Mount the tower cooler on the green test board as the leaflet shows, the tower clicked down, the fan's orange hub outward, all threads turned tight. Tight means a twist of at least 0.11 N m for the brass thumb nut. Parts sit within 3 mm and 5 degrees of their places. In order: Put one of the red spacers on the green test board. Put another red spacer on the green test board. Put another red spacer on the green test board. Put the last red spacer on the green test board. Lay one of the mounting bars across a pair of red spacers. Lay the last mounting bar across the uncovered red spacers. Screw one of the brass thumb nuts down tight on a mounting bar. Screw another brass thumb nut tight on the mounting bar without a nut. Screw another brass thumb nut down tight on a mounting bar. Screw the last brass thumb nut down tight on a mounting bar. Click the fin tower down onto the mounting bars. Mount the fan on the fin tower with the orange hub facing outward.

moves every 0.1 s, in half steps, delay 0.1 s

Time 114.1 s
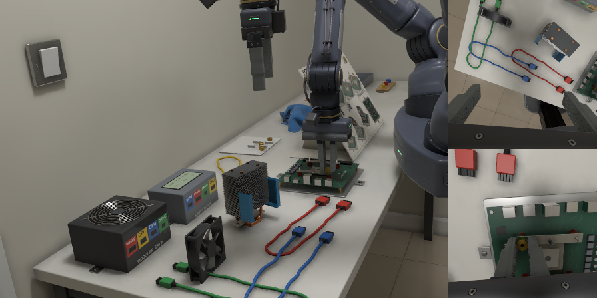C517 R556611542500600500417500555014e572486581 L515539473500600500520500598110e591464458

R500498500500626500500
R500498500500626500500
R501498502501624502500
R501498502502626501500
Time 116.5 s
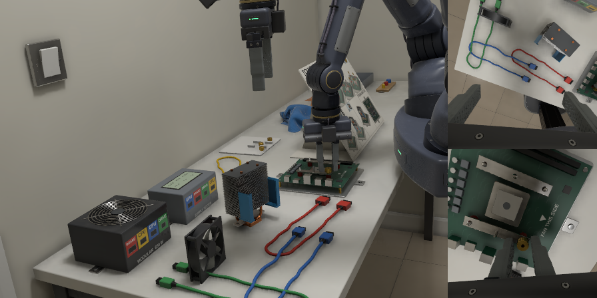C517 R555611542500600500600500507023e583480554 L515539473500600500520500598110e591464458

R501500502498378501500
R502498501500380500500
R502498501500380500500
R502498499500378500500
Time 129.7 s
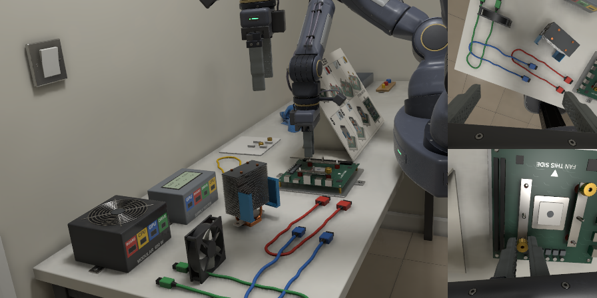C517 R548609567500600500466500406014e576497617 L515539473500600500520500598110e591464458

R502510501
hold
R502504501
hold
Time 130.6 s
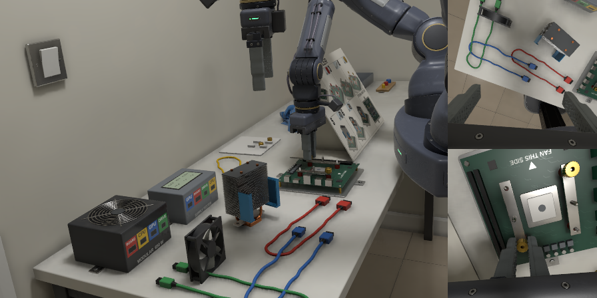C517 R548611567500600500430500429014e575496614 L515539473500600500520500598110e591464458

R500504500500628500500e498482469
R500504500500628500500
R500504500500626500500
R500504500500628500500
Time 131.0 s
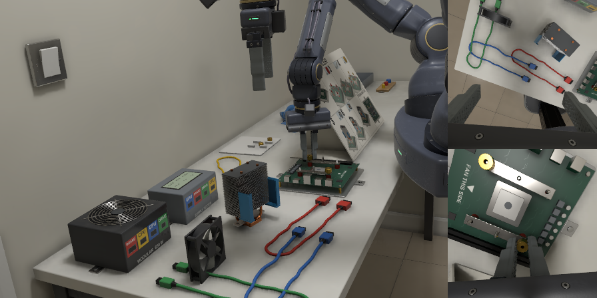C517 R548611567500600500401500511014e575491608 L515539473500600500520500598110e591464458

R501504502500624500500
R499504502500624500500
R499504502500626500500
R501502502500628500500e501486458
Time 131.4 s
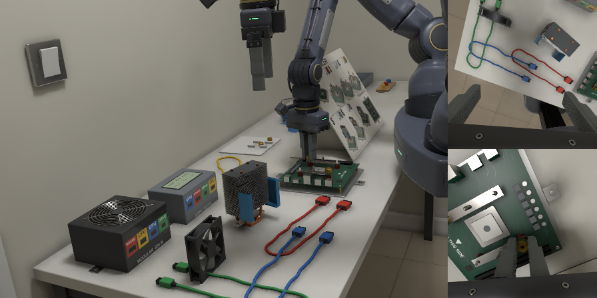C517 R548611567500600500446500584014e575486600 L515539473500600500520500598110e591464458

R501502502501626502500
R501502502501628502500
R501502504500628500500
R501502504500626500500
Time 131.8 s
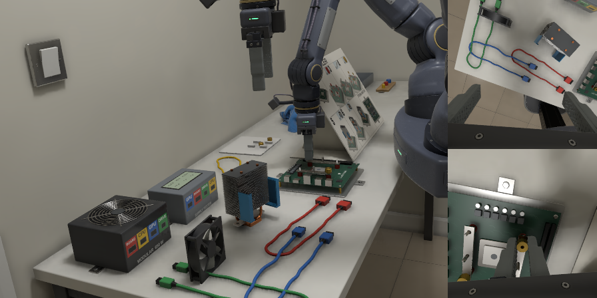C517 R548611567500600500532500595014e576483590 L515539473500600500520500598110e591465458

R501502504500626500500
R501502504500628500500
R503502503500628500500e502496454
R503502503501628502500
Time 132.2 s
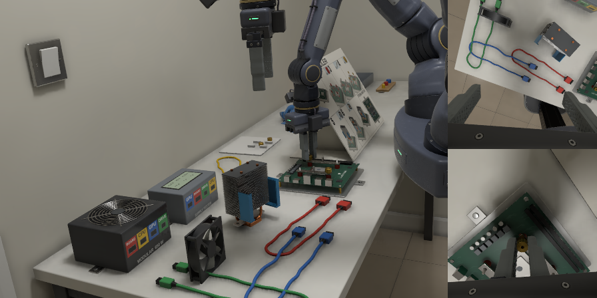C517 R548611567500600499594500534014e577481581 L515539473500600500520500598110e591465458

R502502501502624499500
R502502501502628499500
R502502501500626500500e502502454
R502502501501620502510
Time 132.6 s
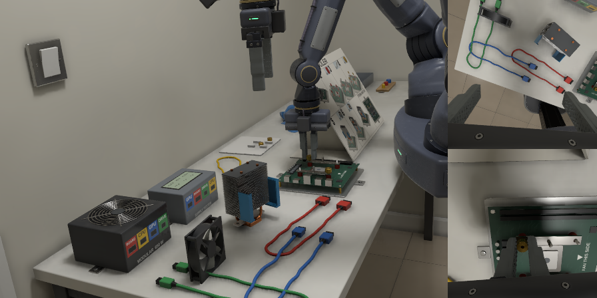C517 R548611567500600500585500448014e578480571 L515539473500600500520500598110e591465458

R502502501501576502509
R502502501500532500500
hold
R502500501500492500500
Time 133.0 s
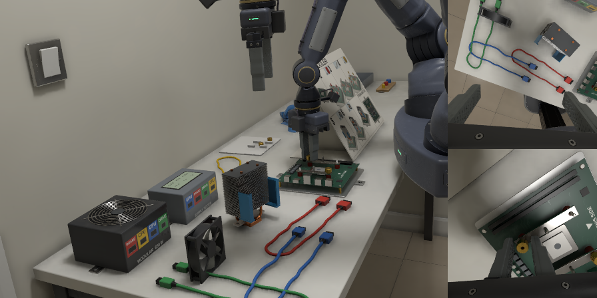C517 R548611567500600500554500416023e579480565 L515539473500600500520500598110e591464458

R502498499500450500500
R500498500500406500500
R498498501501380502500e494500547
R500500500501376502500
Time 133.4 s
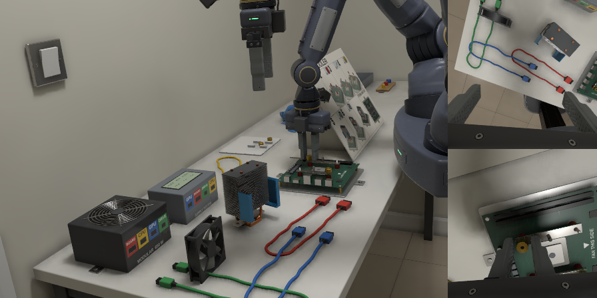C517 R548611567500600500585500448023e578480568 L515539473500600500520500598110e591464458

R502500499500376500500
R502498501500376500500
R502498501500378500500
R502500501500376500500e493508552
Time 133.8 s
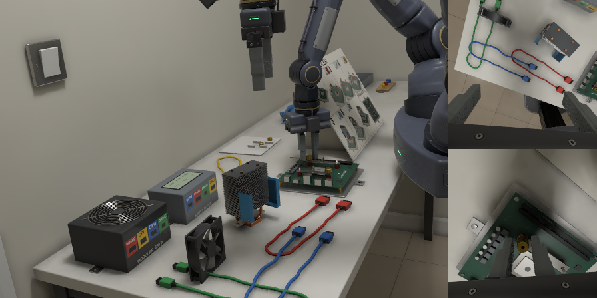C517 R548611567500600500594500534023e577481578 L515539473500600500520500598110e591464458

R502500499500376500500
R501498502500376500500
R502498501500374500500
R502500499500376500500
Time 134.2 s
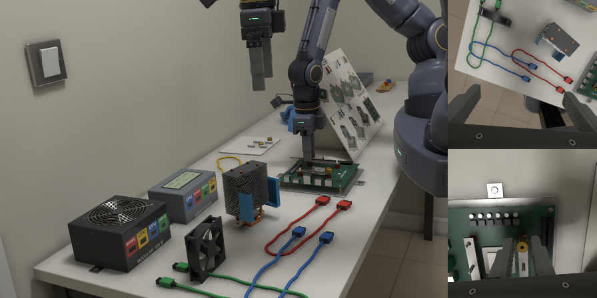C517 R548611567500600500532500595023e576482588 L515539473500600500520500598110e591464458

R502500499500376500500
R502500501500376500500e495522551
R502498501500376500500
R502500501500376500500
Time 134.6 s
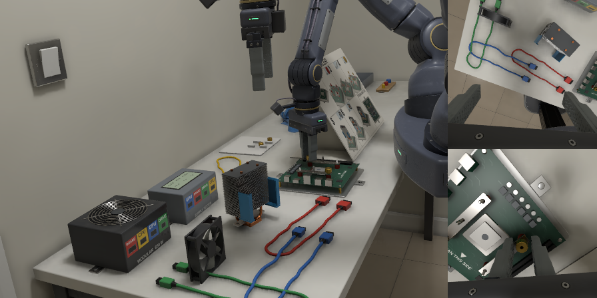C517 R548611567500600500446500584023e575486598 L515539473500600500520500598110e591464458

R502500499501376502500
R502500499501374502500
R502498499500376500500
R502498499500376500500
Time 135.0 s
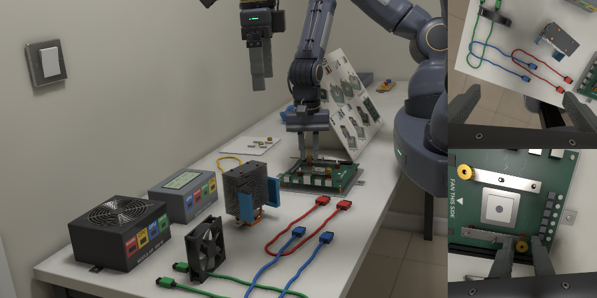C517 R548611567499600500401499511023e575490606 L515539473500600500520500598110e591465458

R502500499500376500500e496528538
R502500501500374500500
R501500502500376500500
R502500499500382500487
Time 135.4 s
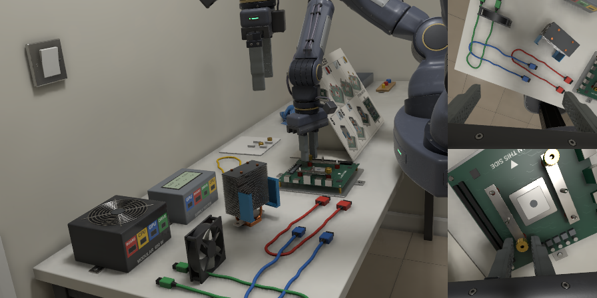C517 R548611567500600500429500430023e574495614 L515539473500600500520500598110e591464458

R502498499501424502500
R502498499501468502500
hold
hold
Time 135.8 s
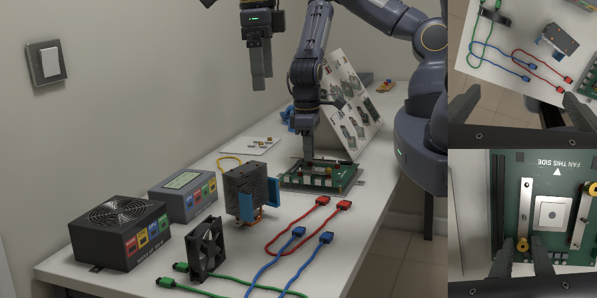C517 R548611567499600500467500406023e574498617 L515539473500600500520500598110e591464458

hold
hold
hold
R502498501500510500500
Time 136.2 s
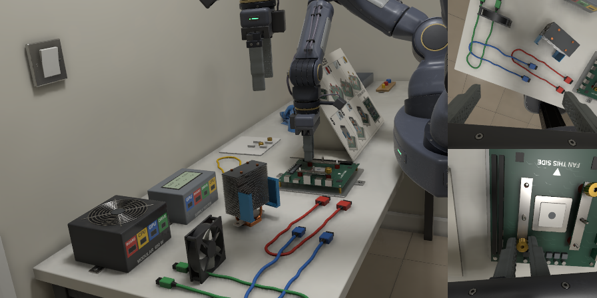C517 R548611567499600500467500406014e574498617 L515539473500600500520500598110e591464458

R502498501500550500494
R502498501500594500504
R502498501500618500500e501484479
R502498501500626500500
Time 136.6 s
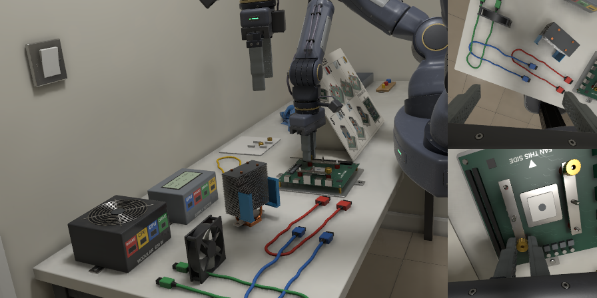C517 R548611567500600500429500430014e574496614 L515539473500600500520500598110e591464458

R502498499500624500500
R502498499500624500500
R502498499500624500500
R502498499498626501500
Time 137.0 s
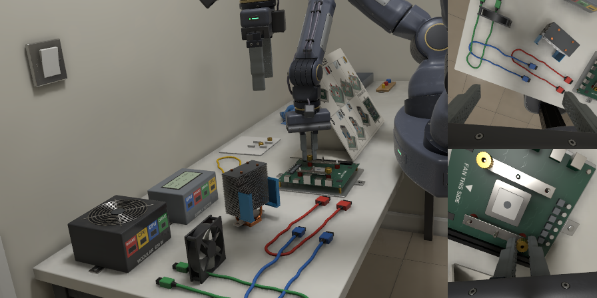C517 R548611567500600500401500512014e575492608 L515539473500600500520500598110e591464458

R500498500498624501500
R500498500500624500500
R500498500500626500500
R500498500500624500500
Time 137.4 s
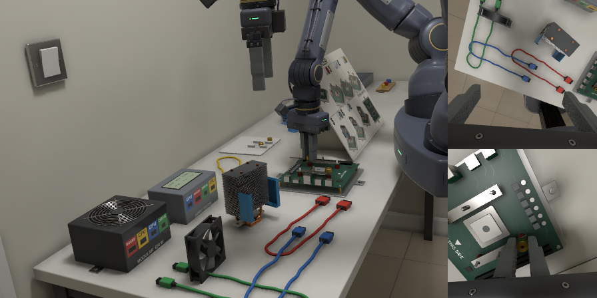C517 R548611567500600500447500585014e575487600 L515539473500600500520500598110e591464458

R500498500500622500500
R501498502500624500500e503486458
R501498502501624502500
R501498502501626502500
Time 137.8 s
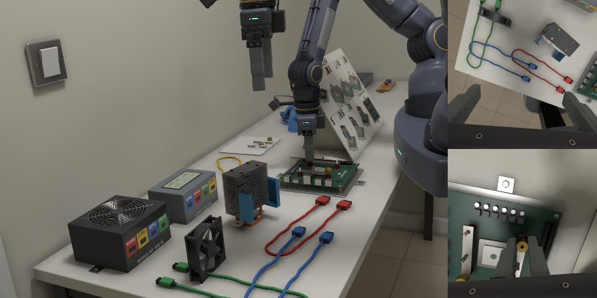C517 R548611567500600500532500595014e576483591 L515539473500600500520500598110e591464458

R502498501500624500500
R502498501500626500500
R502498501500624500500e504494460
R502498501500622500500
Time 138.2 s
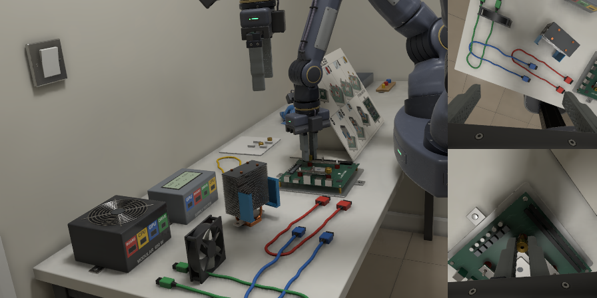C517 R548611567500600500594500534014e577481580 L515539473500600500520500598110e591464458

R502498501500626500500
R502498501500624500500
R501498502500624500500
R501498502500614500500
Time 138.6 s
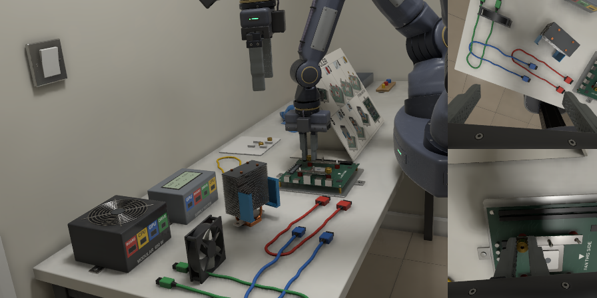C517 R548611567500600500585500447014e578480571 L515539473500600500520500598110e591464458

R501498502500572500500
R501498502500528500500
hold
hold
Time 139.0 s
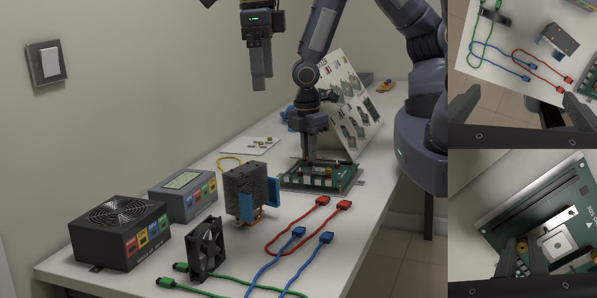C517 R548611567500600499553499415014e579480565 L515539473500600500520500598110e591464458

R501498502502498501510
R501498502502498501509
R501498502500498500500
hold
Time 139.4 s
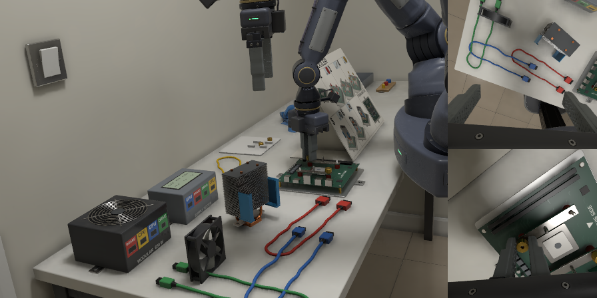C517 R548611567500600500553500415022e579480564 L515539473500600500520500598110e591464458

R502498499500490500500
R504498499500448500500e498500523
R504500499500404500500
R502500501500382500500
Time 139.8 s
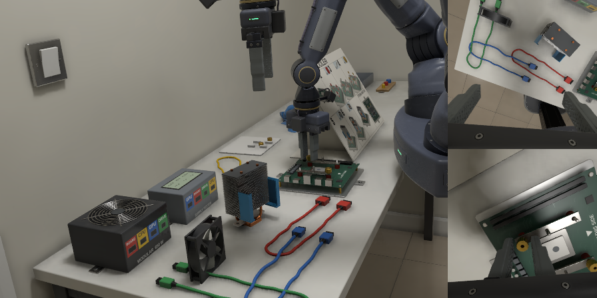C517 R548611567500600500572500431023e579480566 L515539473500600500520500598110e591464458

R502498501500376500500
R502498501500374500500e493502552
R502500501500376500500
R502500501500378500500
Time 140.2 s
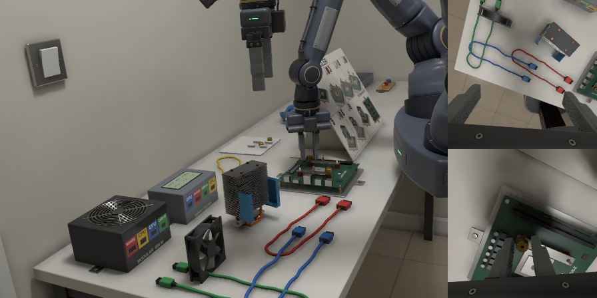C517 R548611567500600500599500512023e577480576 L515539473500600500520500598110e591464458

R502498499500376500500
R502498499500376500500
R501498502500376500500e494514555
R501500502500376500500
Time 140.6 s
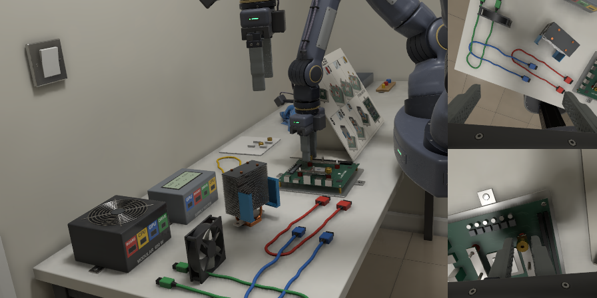C517 R548611567500600500553500585023e576482585 L515539473500600500520500598110e591464458

R501500502500376500500
R502500499500376500500
R504498499500376500500
R504498499500374500500
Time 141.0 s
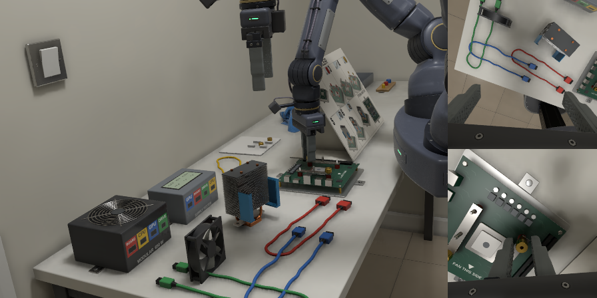C517 R548611567500600500467500594023e575485596 L515539473500600500520500598110e591464458

R502500501500374500500
R502500501500376500500
R501500502500376500500
R502498499500378500500e497528542
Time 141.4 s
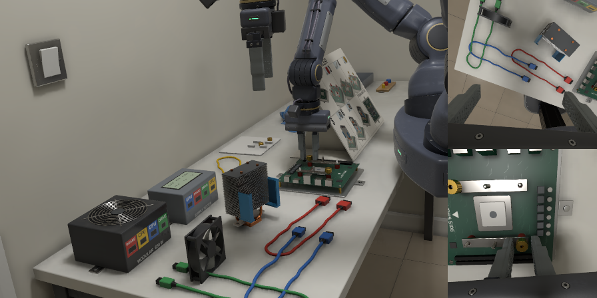C517 R548611567500600500405500533023e575489605 L515539473500600500520500598110e591464458

R502498499500376500500
R502500499500374500500
R502500499501374502500
R502500499500374500500
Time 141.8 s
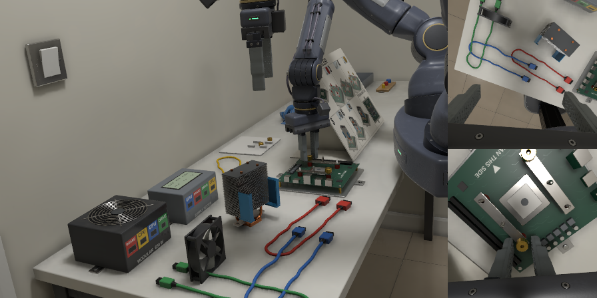C517 R548611567500600500415500448023e574494612 L515539473500600500520500598110e591464458

R502498501500382500487
R502498501500424500500
hold
R502500499
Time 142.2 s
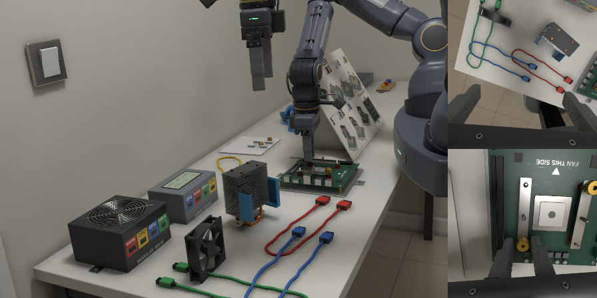C517 R548611567500600500466500406023e574498617 L515539473500600500520500598110e591464458

hold
hold
R501500502500508500500
R502500501500550500494
